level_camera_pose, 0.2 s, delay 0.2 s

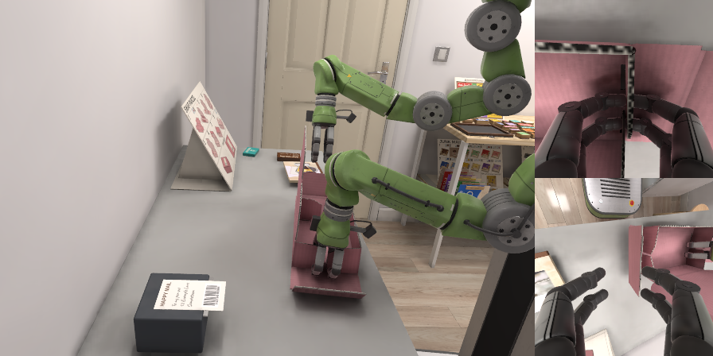R 179 395 1074, -3 93 -36, -8 -36 -93, 50, tips 18 -33 147, 18 33 146, -18 33 147, -18 -32 147. L 155 543 732, -10 99 1, -8 0 -100, 0, tips 18 11 128, 18 -4 128, -18 -7 130, -18 7 130. Base. Camera 543, 2 40 92, 100 -6 0
R545599518497593464492464407050t500500500i500500500m500500500r500500500 L539636433490599501492500400000t500500500i500500500m500500500r500500500 B500500500

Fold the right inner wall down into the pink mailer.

R545601521497591460492460409050i500501500 L539638433490599501491500400000t500494498i500509496m500510494r500491495
